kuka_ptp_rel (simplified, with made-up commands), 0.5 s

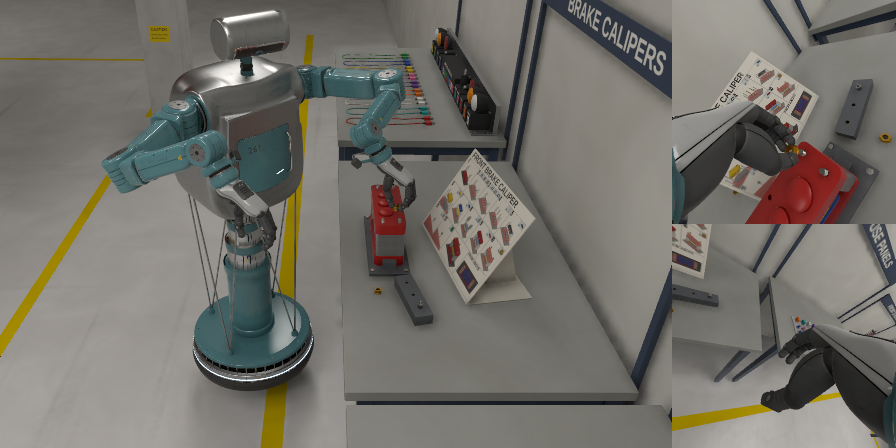R joints 92 62 -60 86 78 -78 11, 578 -393 318, 0 0 -100, 98 17 0, 59, tips 15 10 125, 24 84 125, 6 84 125. L joints 106 20 -102 89 62 -86 99, 586 104 205, -1 0 -100, -89 -45 1, 11, tips 15 -33 124, 24 -59 125, 7 -59 125. Torso joints 300. Base. Camera 1511 -1087 1074, -59 61 -53, 71 70 1

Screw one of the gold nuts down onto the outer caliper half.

R: PTP_REL {A1 -0.04, A2 -0.04, A3 -0.02, A4 -0.09, A5 -0.01, A6 0.05, A7 -0.05}
R: GRIP(58.7)
L: PTP_REL {A1 -0.40, A2 -0.60, A3 -1.46, A4 -1.61, A5 -0.34, A6 1.78, A7 0.24}
L: GRIP(0.0)
